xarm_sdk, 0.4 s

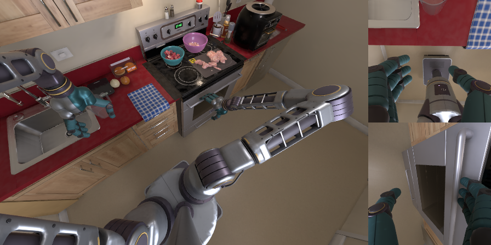R 460 -654 763, 60 1 -80, 80 -6 60, 187, tips 0 -108 232, 37 106 235, 0 107 234, -37 109 233. L 582 121 1141, 0 2 -100, 0 -100 -2, 120, tips 0 76 232, 37 -73 234, 0 -73 235, -37 -73 234. Camera 27 -43 1745, 39 -29 -87, -60 -80 0
right.set_servo_cartesian([459.6, -654.4, 762.7, 143.2, -2.5, 87.2])
right.set_gripper_position(787)
right.move_thumb(0.0, -108.0, 232.3)
right.move_index(36.8, 105.8, 234.6)
right.move_middle(0.0, 107.0, 233.9)
right.move_ring(-36.8, 108.8, 233.5)
left.set_servo_cartesian([582.1, 121.3, 1140.8, -178.9, 0.2, 0.2])
left.set_gripper_position(507)
left.move_thumb(0.0, 75.6, 231.6)
left.move_index(36.8, -72.9, 234.4)
left.move_middle(0.0, -73.1, 234.6)
left.move_ring(-36.8, -73.0, 234.5)

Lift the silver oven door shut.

right.set_servo_cartesian([434.7, -634.3, 748.1, 135.8, -12.8, 77.6])
right.set_gripper_position(756)
right.move_thumb(0.0, -97.9, 232.0)
right.move_index(36.9, 108.8, 234.7)
right.move_middle(0.0, 109.0, 235.0)
right.move_ring(-36.9, 108.3, 234.3)
left.set_servo_cartesian([581.6, 121.2, 1141.1, -178.8, 0.1, 0.2])
left.set_gripper_position(509)
left.move_thumb(0.0, 75.6, 231.5)
left.move_index(36.9, -73.3, 234.4)
left.move_middle(0.0, -73.7, 234.7)
left.move_ring(-36.9, -73.3, 234.5)
